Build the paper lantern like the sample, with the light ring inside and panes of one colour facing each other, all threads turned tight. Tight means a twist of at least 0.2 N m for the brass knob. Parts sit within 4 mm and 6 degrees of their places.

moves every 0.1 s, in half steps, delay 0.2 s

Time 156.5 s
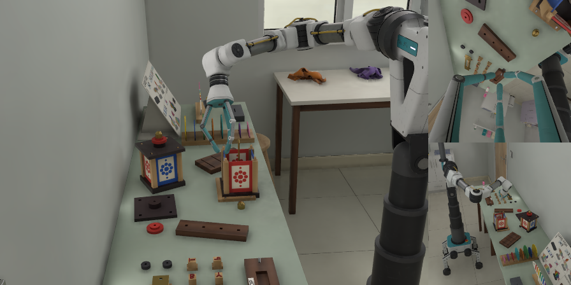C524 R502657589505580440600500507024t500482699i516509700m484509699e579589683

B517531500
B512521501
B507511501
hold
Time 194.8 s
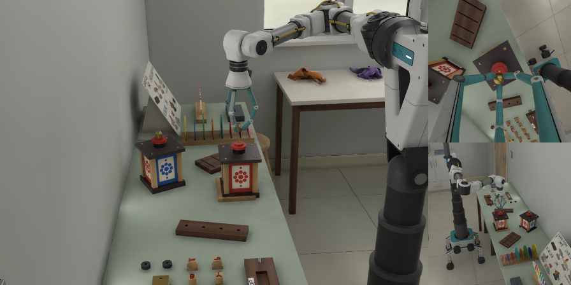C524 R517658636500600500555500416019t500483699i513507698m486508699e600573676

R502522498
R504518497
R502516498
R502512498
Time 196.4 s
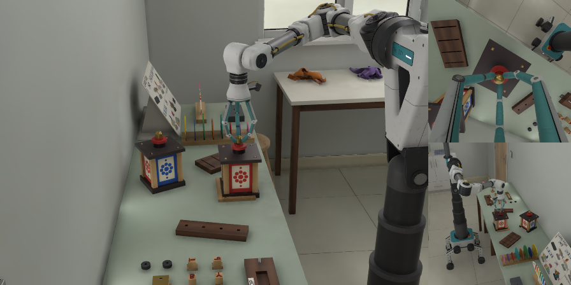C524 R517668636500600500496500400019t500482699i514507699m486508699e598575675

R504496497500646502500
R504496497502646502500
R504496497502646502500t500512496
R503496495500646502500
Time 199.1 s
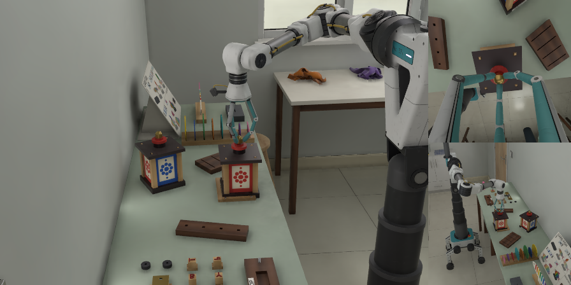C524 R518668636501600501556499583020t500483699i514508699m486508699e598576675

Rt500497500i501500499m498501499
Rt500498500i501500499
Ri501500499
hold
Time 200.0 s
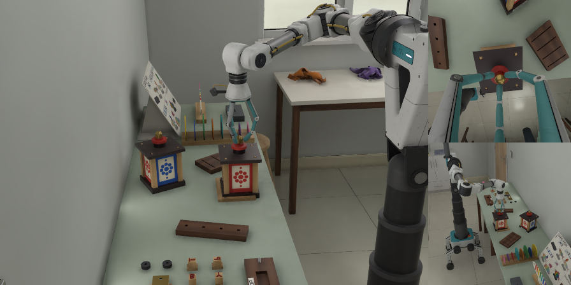C524 R518667636501600501554499584027t500479699i517510698m482510699e598576675

R504498497500356500500
R504498497500348498500t500499501i501501501m499501501
R502496498500346498500i502501501m498501501
R502496498500346498500t500499501
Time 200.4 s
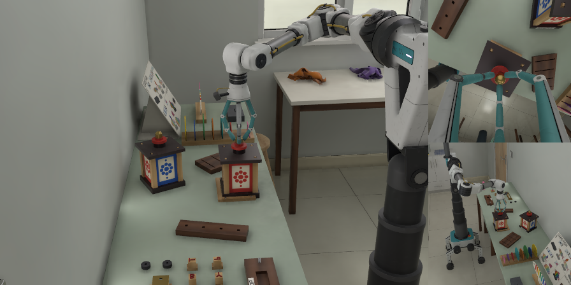C524 R518668636501600501503499600028t500479699i517510698m482510699e598576675

R502496498500346498500t500499500
R504498497500344500500
R504498497500344500500i501501500
R502498498500344500500
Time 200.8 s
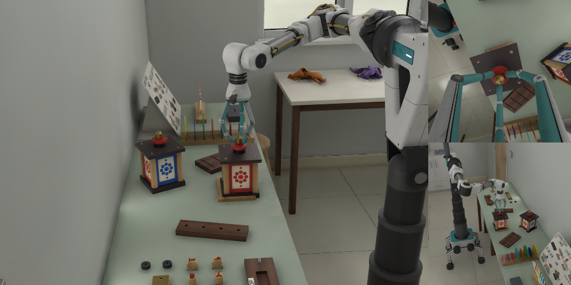C524 R518667636501600501429500570031t500478700i519511699m481511699e598576675

R502498498500344498500
R502496498500346498500
R502498498500346498500
R502496498500346498500
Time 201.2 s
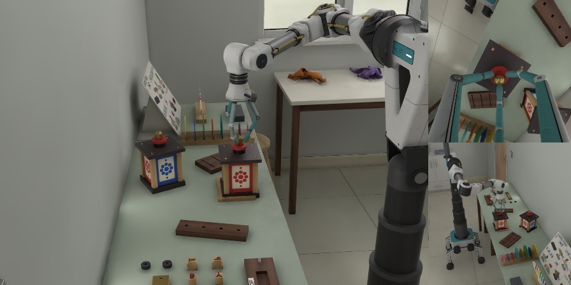C524 R518668636500600501401500484032t500478700i520512699m481511699e598576675

R504498499500344500500
R504498497500344500500
R504498497500344500500
R502496498500344500500
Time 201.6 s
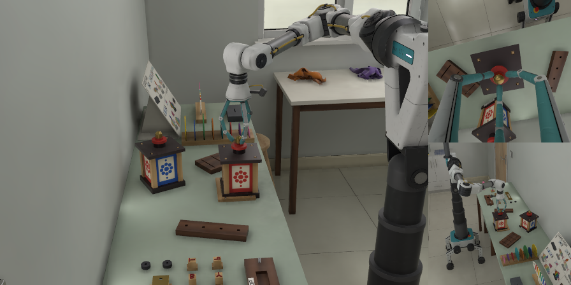C524 R518668636500600501445500417032t500478700i520512699m481511699e598576675

R502496498502346498500
R502496500502346498500
R502498498500346498500
R502498498500344500500
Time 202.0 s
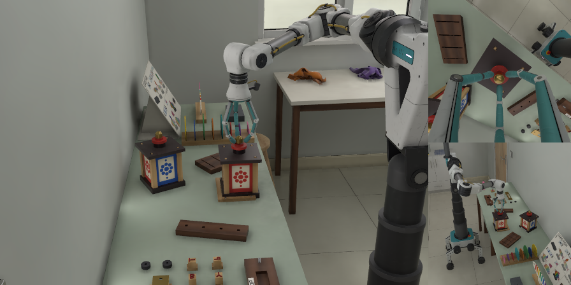C524 R518668636500600501525501403032t500478700i520512699m481511699e599576675

R502498498500344500500
R504498497500344500500
R504496497500344498500
R502496498500346498500
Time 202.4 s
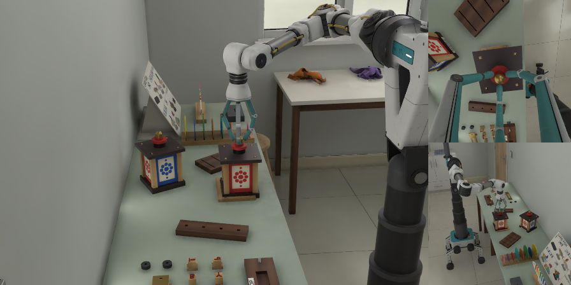C524 R517668636500600500583500444032t500478700i520512699m481511699e598576675

R502496498500352498500
R502498498500392500500
R502498498500436500500
hold
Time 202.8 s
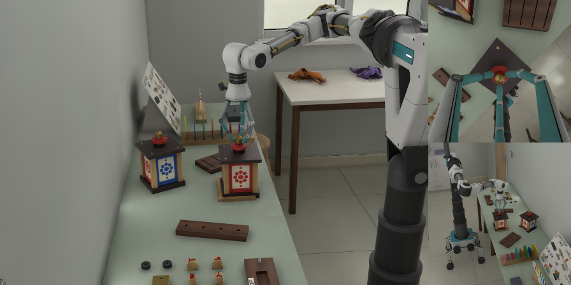C524 R518667636501600501595499531032t500478700i520512699m481511699e598576675

hold
hold
hold
R504500499t500503500i498499500m502499500
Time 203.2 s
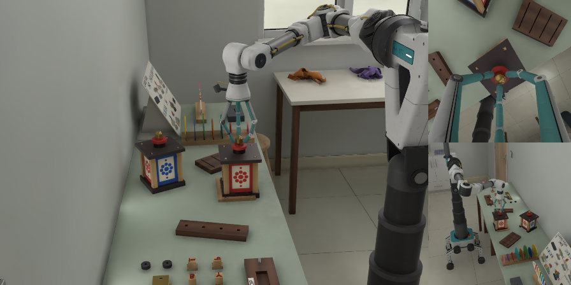C524 R517668636501600501588499548032t500478700i520512699m481511699e598576675

R504504499498500500500t500505500i496498500m504498500
Ri496498500m504498500
R502502500498508500500i499499500m502499500
R502498500500546500500t500508498i491495497m509495497
R502498498500590500500t500511496i487492495m513493495
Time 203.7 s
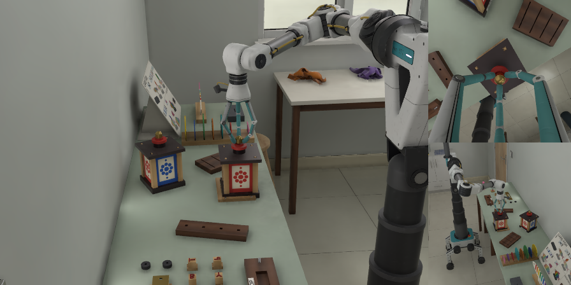C524 R518668636501600500587499549024t500482700i517510699m484509699e598576675

R502498498500626500500t500508497i490495496m509494496
R502496498500644502500i490496497
R504496497500652500500t500508497i488495496m509492496
R504496497500654500500t500510497i486494495m512491495
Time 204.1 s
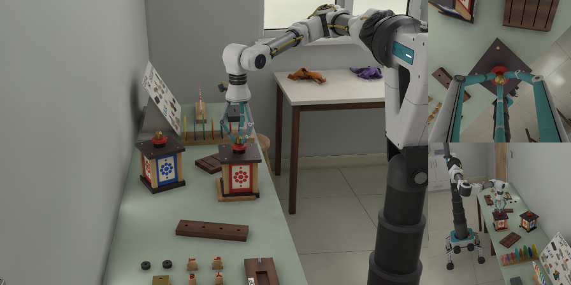C524 R517669636501600500599500515020t500484699i516508699m487509699e598576675

R504496497500656500500t500511497i485493495m513490495
R502496498502656500500t500513496i483492494m515489494
R502496498502656500500
R502496498500654500500
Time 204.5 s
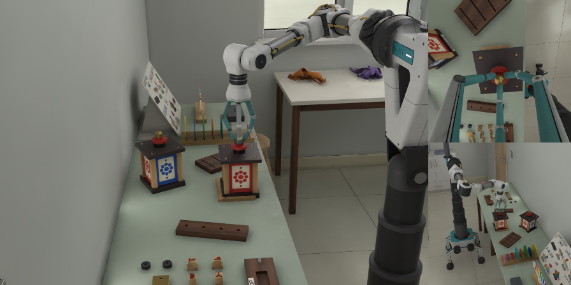C524 R517669636500600499584500446020t500484699i515508698m486508698e599576675

R502496498500654500500t500512496i484493494
R502496498500654500500
R502496498500656500500
R502496498500656500500
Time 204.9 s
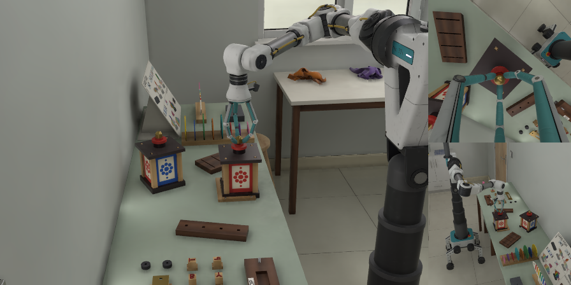C524 R518669636500600500507500400019t500484699i515508698m486508698e599576675

R502496498500656500500
R502496498500656500500
R502496498500656500500
R502496498500656500500
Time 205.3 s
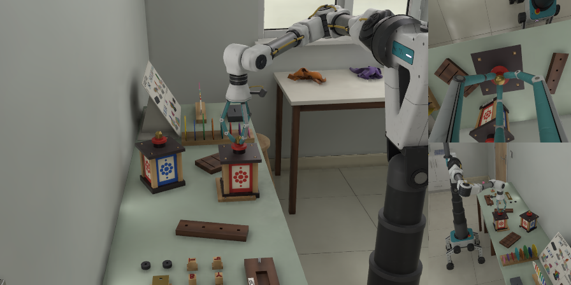C524 R518669636500600500431500427019t500484699i515508698m486508698e599577675

R502496498500656500500
R502496498500654500500
R502494498500654500500i484494494m514489494
R502494498500656500500
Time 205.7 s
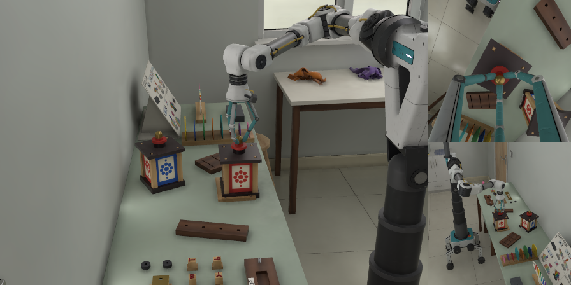C524 R518669636500600500400500492019t500484699i515508698m486508698e599577675

R502496498500656500500
R502496498500656500500
R504494497500656500500t500510497i486495496m512491495
R504494497500656500500m513491495
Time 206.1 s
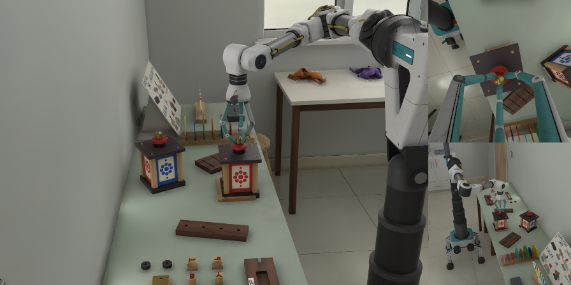C524 R517669636500600500434500575020t500484699i514509698m486508698e599577675

R504494497500656500500
R502496498502648500500i487494495
R502496498502608500500m512491495
R502496498500564500500t500509497i488495496m511491496
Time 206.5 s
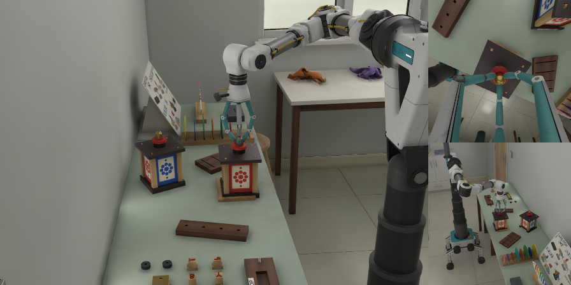C524 R517669636500600500511500599020t500484699i514509699m486508699e599577675

hold
hold
Ri489495496m512492495
hold
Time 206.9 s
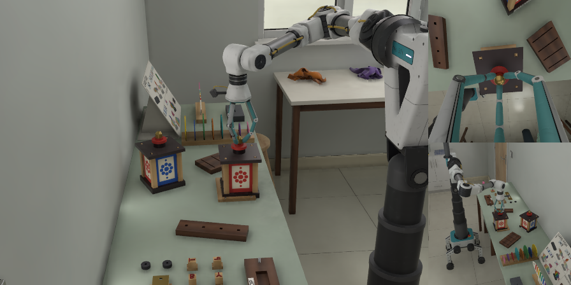C524 R517669636500600500555500584020t500484699i514509699m485508699e599577675

Rt500506498i492496497m509494496
Rt500502499i497499499m503498499
Rt500499500i501500500m499500500
Rt500499500i501501500m499501500
Rt500498500i501501500m499501500
R504496497t500498500i502501500m498501500
Rt500498500i502501500
Rt500498500m498501500
Rt500498500i502501500m498501500
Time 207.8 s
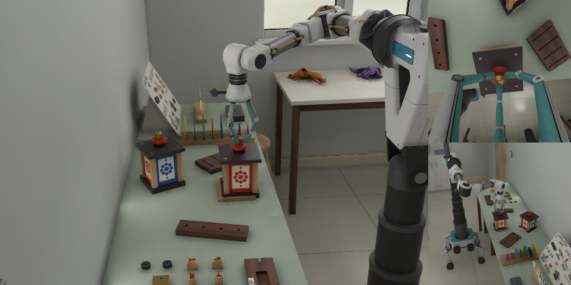C524 R517668636500600499556500583026t500481699i517510699m483510699e599577675

hold
R502498498502492500500t500499501
R502498498502454500500t500499501i501500501
R502498498500410500500
R502496498500374500500m500501500
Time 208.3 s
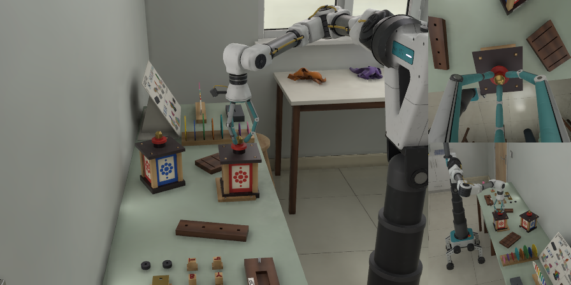C524 R518668636500600500555500583031t500478699i519512699m481511699e599577675

R504496497500356500500
R504496497500350500500
R504498497500346500500
R502498498500346500500
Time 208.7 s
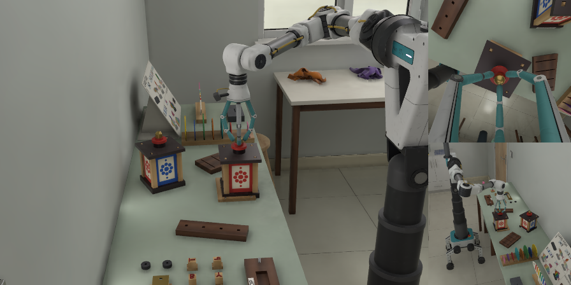C524 R518668636500600500493500600032t500478700i520512700m481512699e599577675

R502498498500346500500
R502498498500346500500
R502498498500346500500
R502496498500344500500
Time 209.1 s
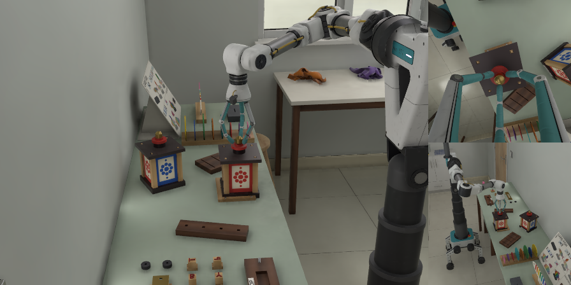C524 R518668636500600500429500570032t500478700i520512700m481512699e599577675

R502496498500344500500
R504496497500344500500
R504498497500346500500
R504498497500346500500
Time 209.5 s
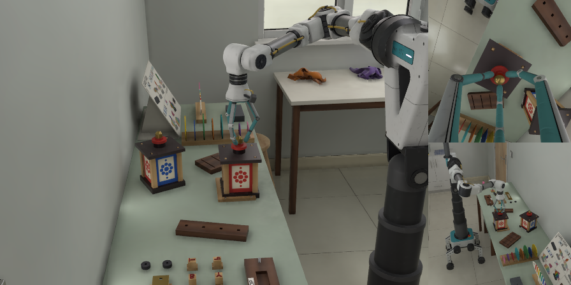C524 R517668636500600500401500485032t500478700i520512700m481512699e599577675

R502498498500346500500
R502498498500346500500
R502498498500346500500
R502496498500346500500
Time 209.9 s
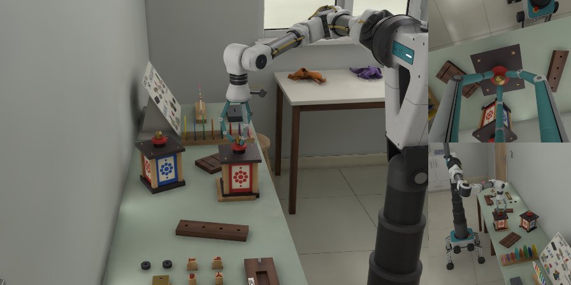C524 R518668636500600500444500417032t500478700i520512700m481512699e599577675

R502496498500344500500
R502496498500344500500
R502498498500344500500
R502498498500346500500
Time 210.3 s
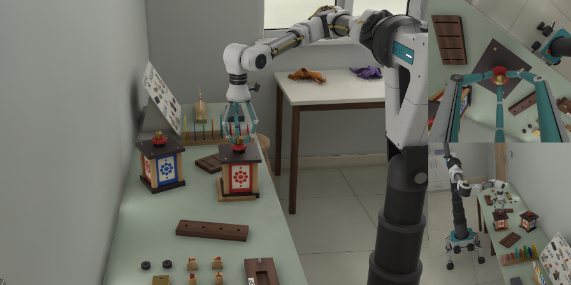C524 R518668636500600500523500403032t500478700i520512700m481512699e599577675

R502498498500346502500
R504496497500346502500
R504496497500346500500
R504496497500344500500
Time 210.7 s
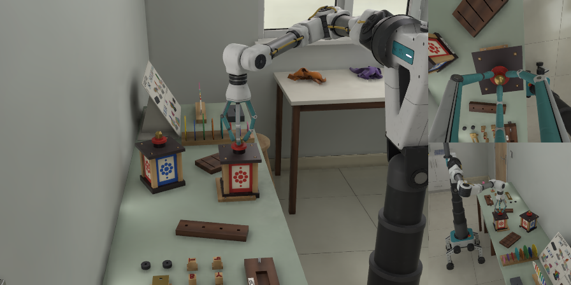C524 R517669636500600500582500443032t500478700i520512700m481512699e599578675

R502498498500352500500
R502498498500390500500
hold
hold
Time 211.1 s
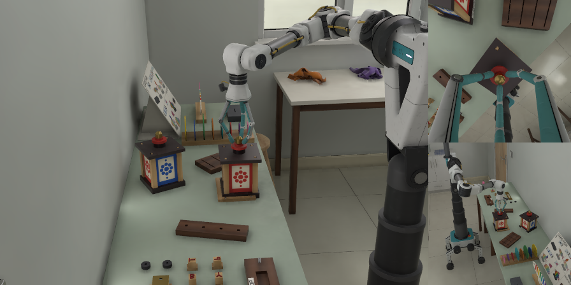C524 R518668636500600500598500521032t500478700i520512700m481512699e599578675

hold
hold
hold
Rt500503500i497498500m502499501
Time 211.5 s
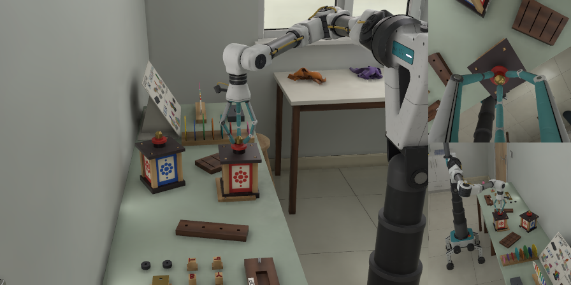C524 R518668636500600500588500547032t500478700i520512700m481512699e599578675

Rt500505500i495497500m504498501
Rm504497500
Rt500505499i494496498m506496498
Rt500501500i499499500m501499500
Rt500501500
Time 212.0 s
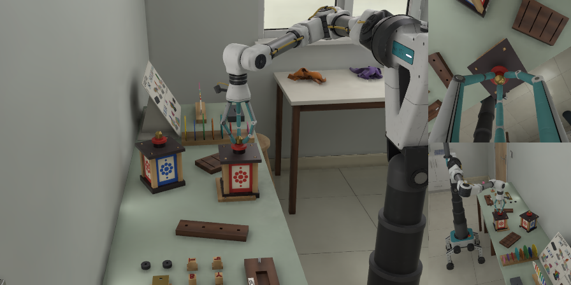C524 R518668636500600500588500547025t500481700i516509700m483510700e599578675

R502498498500506500500
R502498498500546500500
R502498498500590500500t500502499i498499499
R504498497500626500500
R504498497500644500500
